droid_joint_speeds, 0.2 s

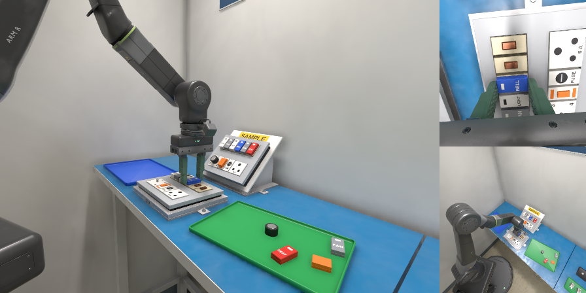R joints 27 40 89 0 50 89, 465 -275 51, 0 0 -100, -90 43 0, 41. Torso joints 453. Camera -59 -587 248, 90 40 -17, 41 -91 4

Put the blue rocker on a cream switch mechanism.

[0.00, 0.05, 0.01, 0.00, -0.06, 0.00, 0.99, -0.001]
